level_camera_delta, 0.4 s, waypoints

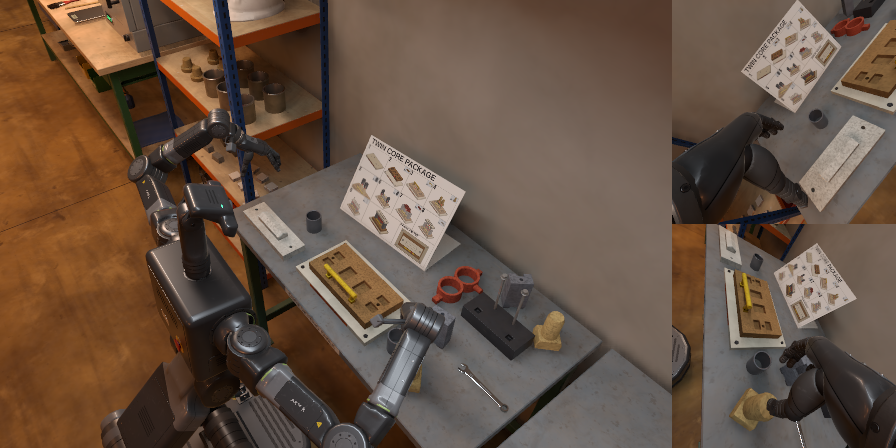R 179 1143 790, 0 100 0, 5 0 100, 59, tips 15 10 124, 23 83 125, 6 84 125, -10 40 66, -21 39 59. L -255 1087 1399, 1 100 0, -96 1 -28, 96, tips 15 12 123, 21 -106 124, 4 -106 125, -13 -107 122, -28 -104 102. Base. Camera 2185, 0 69 72, 100 0 0

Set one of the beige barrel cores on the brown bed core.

R521526470500484500501t500499500i500500500m500500500r500500499l500500500 L501500500500500500500 B500500500
